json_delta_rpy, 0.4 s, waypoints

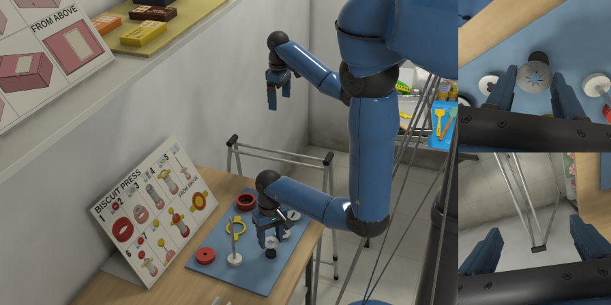R 559 -306 270, 0 0 -100, 0 100 0, 94. L 356 152 63, 1 0 -100, 59 81 1, 49. Base. Camera -199 1106 1165, 48 -67 -57, -84 -53 -8

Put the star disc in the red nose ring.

{"right": {"position": {"x": 0.6, "y": -0.2, "z": -0.4}}, "left": {"position": {"x": 111.7, "y": -93.9, "z": 17.2}, "rotation": {"roll": -0.1, "pitch": 0.5, "yaw": -0.5}, "grip": 0.43}, "base": {"forward": 0.1, "left": 0.0, "turn_left": 0.0}}
